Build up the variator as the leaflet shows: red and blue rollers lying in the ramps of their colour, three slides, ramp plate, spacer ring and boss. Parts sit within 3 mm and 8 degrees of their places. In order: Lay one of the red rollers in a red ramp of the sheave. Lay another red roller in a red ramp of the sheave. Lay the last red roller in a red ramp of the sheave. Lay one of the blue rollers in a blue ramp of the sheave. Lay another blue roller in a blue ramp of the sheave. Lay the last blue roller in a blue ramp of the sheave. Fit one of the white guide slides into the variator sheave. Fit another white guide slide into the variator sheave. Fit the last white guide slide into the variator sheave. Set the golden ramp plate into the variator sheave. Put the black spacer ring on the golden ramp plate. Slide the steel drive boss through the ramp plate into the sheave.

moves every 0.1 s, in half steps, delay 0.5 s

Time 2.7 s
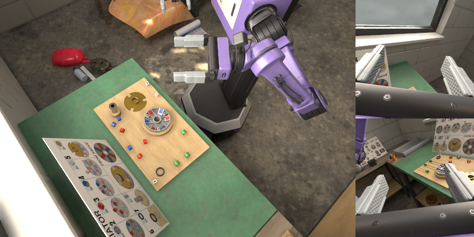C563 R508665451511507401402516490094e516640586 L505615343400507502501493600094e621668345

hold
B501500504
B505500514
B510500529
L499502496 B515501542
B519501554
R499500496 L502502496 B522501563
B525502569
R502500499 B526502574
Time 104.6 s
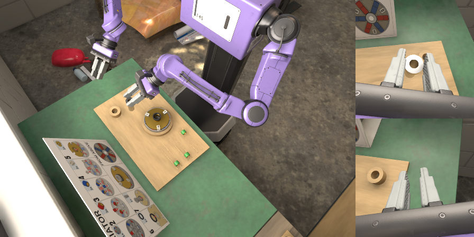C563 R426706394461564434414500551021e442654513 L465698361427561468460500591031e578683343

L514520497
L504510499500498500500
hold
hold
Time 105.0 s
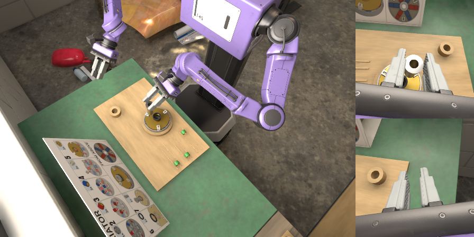C563 R426705394461564434414500551021e441654513 L485697356435561455443500582031e592681339

hold
L502504500
L502510500
L502516500
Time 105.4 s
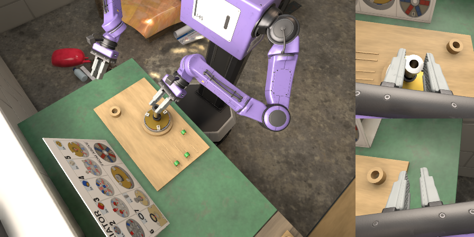C563 R425706394461564434414500552021e442654513 L488700355436561453441500581031e594682339

L502520500
L500528500
L500532500
L500536502
L500538502
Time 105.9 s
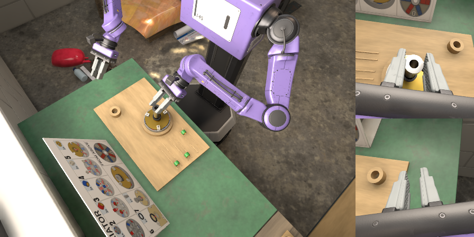C563 R426706394461564434414500551021e442654513 L488701355436561453441500581031e595683339

L502540502
L500538500e511518514
L502532500
L500524500
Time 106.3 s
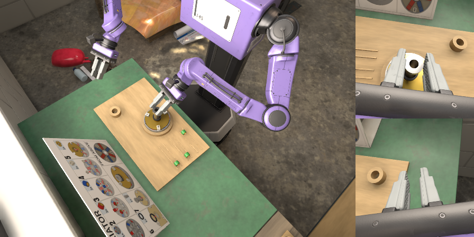C563 R426706394461564434414500551021e442654513 L488705355436561453441500581031e596684340

L502514500
hold
hold
L500500502
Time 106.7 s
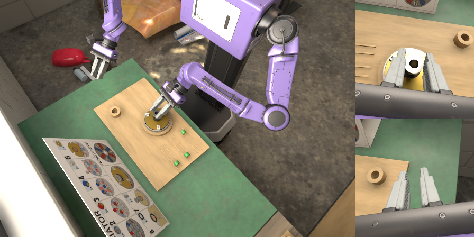C563 R426705394461564434414500551021e442654513 L488712355436561453441500581031e597686342

hold
hold
L500500500500500500510
L500500500500500500508
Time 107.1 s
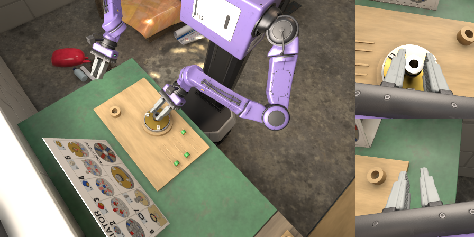C563 R426706394461564434414500551021e442654513 L488715355436561453441500581031e598688343

hold
hold
L500494500
L500482500
L507460494
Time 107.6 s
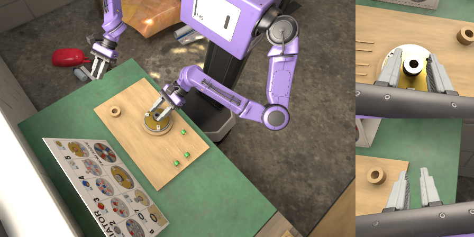C563 R426706394461564434414500551021e441654513 L488716356436561453441500581039e598688343

L517438482
L534430466500500500531
L549432451e557460478
L552448448
L544464456
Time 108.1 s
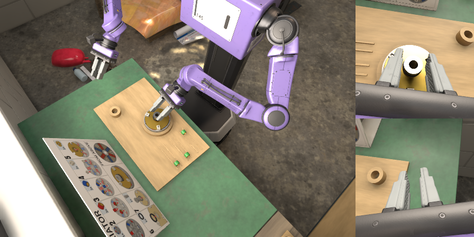C563 R426706394461564434414500551021e441654513 L488714355436561453441500581039e598687343

L529480471
hold
L505496495
hold
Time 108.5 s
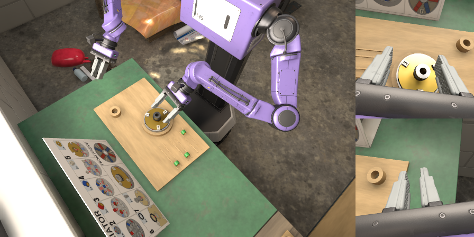C563 R426706394461564434414500551021e442654513 L495702348436561453441500581070e605680338

hold
hold
hold
hold
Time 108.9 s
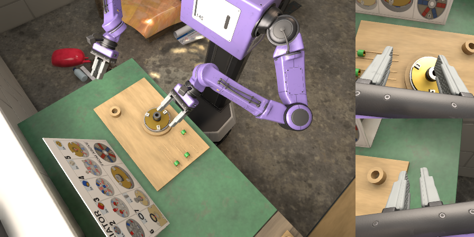C563 R426705394461564434414500551021e442654513 L499699345436561453441500581070e610677337

hold
hold
hold
hold
